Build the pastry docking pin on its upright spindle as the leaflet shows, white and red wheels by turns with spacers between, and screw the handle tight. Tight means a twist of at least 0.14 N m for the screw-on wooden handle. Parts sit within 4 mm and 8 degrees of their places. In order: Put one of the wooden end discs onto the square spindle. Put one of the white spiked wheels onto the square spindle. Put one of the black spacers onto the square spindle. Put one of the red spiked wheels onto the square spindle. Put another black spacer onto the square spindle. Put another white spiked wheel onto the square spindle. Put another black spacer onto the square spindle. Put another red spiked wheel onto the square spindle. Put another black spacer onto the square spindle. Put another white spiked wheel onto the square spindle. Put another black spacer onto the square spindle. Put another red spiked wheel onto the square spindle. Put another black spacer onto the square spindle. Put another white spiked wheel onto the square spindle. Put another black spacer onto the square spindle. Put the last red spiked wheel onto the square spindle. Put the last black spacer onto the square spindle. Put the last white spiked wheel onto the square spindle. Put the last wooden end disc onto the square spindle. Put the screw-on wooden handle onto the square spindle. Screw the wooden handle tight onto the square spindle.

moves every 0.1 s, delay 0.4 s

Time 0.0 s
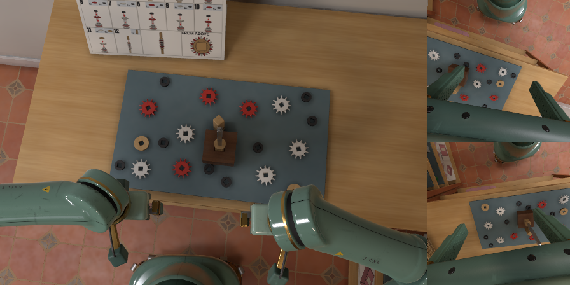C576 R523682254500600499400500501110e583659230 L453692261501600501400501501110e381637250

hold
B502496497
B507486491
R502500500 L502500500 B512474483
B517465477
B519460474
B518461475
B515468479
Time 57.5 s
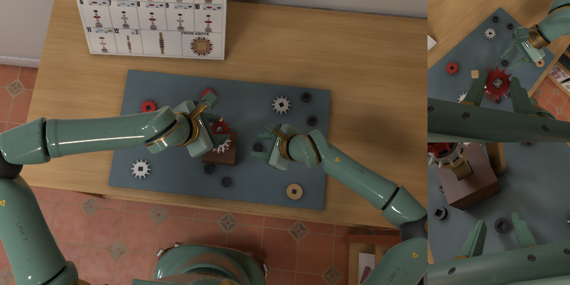C576 R522766308446582520535500594043e603705249 L498715310552582524542500409039e400660279

R500513501 L500535500
R500508500 L500534499e505514506
R500503499500500500460 L499530499
R500500499500500500460 L499521499
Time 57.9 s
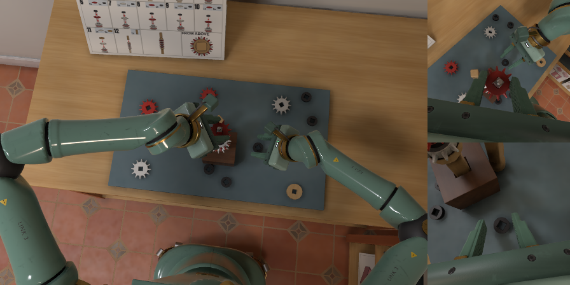C576 R522769309446582520535500594043e602707249 L498719310552582524542500409039e400662280

R500499499500500500460 L500514499
R500499500500500500490 L500506499
R500499500500500500490 L500501499500500500531
R499500500500500500490
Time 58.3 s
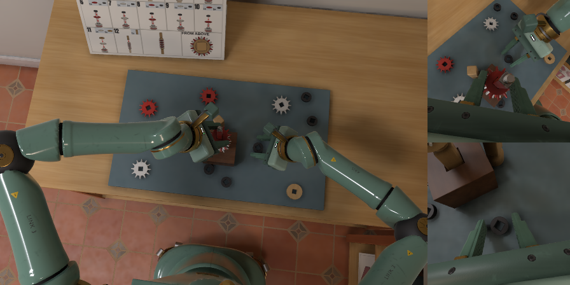C576 R522773309446582520535500594043e601708250 L498733310552582525542500409039e401668282

hold
hold
hold
hold
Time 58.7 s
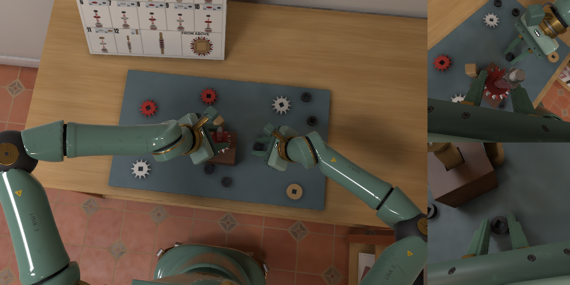C576 R522773309446582520535500594029e601708250 L498737310552582525542500409050e401670283

R500490499500501500500 L492495496
R499479499 L482490494
R494465498500504500500 L468490499500503500500
R489456497500508500500 L460496508500507500500
R486452497500510500500 L460508520500509500500
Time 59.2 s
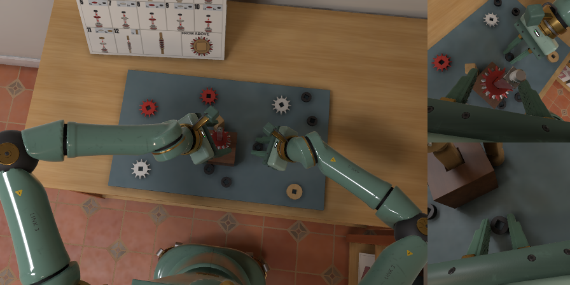C576 R522773309446582520535500594029e601708250 L498737310552582524542500409070e401670283

R484452497500511500500 L466520529500510500500
R484452497500511500500 L474531528500510500500
R485451496500511501500 L481540521500508500500
R484450495500511501500e493472509 L488548511500504500500e503525505
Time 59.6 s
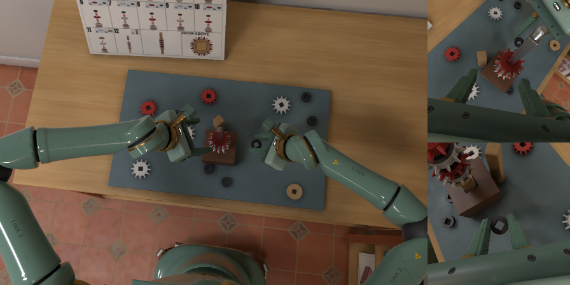C576 R519757308448582525543500590029e603702250 L483734311553582521536500407070e390670277

R484450496500511500500 L495549504
R484451496500512500500 L499540500
R484452496500512500500 L500528499
R482454497500511500500 L500514499
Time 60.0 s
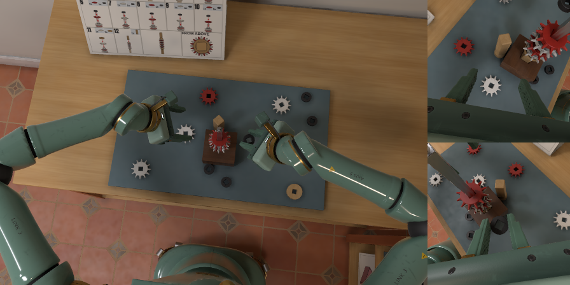C576 R512736306453582533557500582029e602693253 L473749321556582514524500403070e384681276

R480461500500511500500
R477477505500510500500
R476493510501507500500
R483505508501504500500
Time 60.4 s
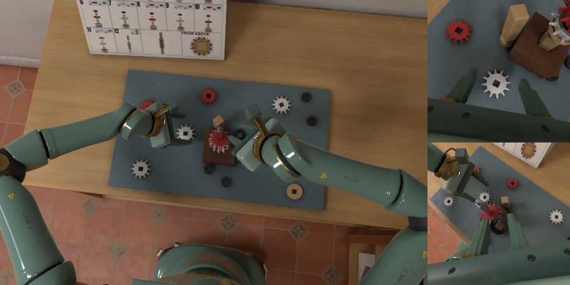C576 R506716305460582540571500571029e596680257 L472765321555582513524500403070e386689278

R492510503
R498511500
R500510500
hold
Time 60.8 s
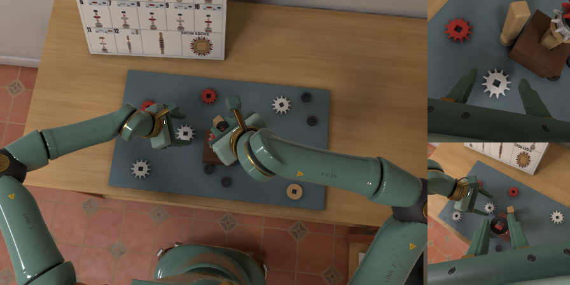C576 R496708307466582545579500561029e585671263 L472766321555582514524500403070e386690278

hold
hold
R501500499
R501502499
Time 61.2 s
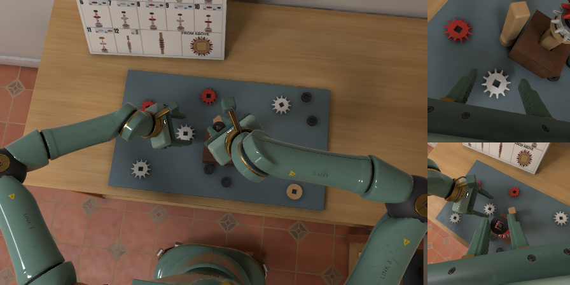C576 R495713308466582546580500560029e583674265 L472765321555582514524500403070e386690278

R501504499
R501504499
R500504499
R500505499
R500505499
